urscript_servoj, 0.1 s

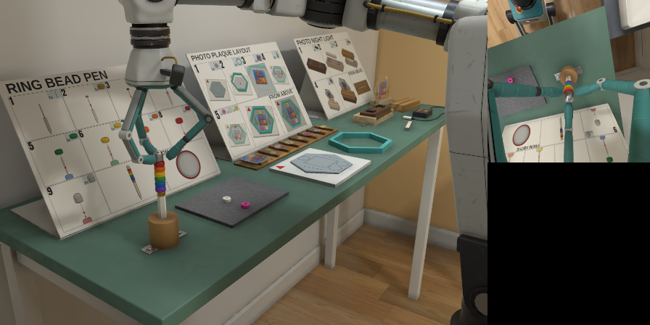R joints 106 -8 -91 66 -79 92 -157, 480 235 133, 0 0 -100, 62 78 0, 23, tips 0 -18 167, 16 9 167, -16 9 167. Torso joints 296. Camera -145 643 410, 68 -65 -34, -70 -72 0
servoj([1.8483, -0.1390, -1.5897, 1.1545, -1.3739, 1.6051, -2.7458])
rq_move(221)
set_thumb([0.000, -0.018, 0.167])
set_index([0.016, 0.009, 0.167])
set_middle([-0.016, 0.009, 0.167])
set_torso([0.296])

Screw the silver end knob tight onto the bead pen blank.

servoj([1.8442, -0.1394, -1.5862, 1.1528, -1.3786, 1.6077, -2.8547])
set_thumb([0.000, -0.017, 0.167])
set_index([0.015, 0.009, 0.167])
set_middle([-0.016, 0.008, 0.167])
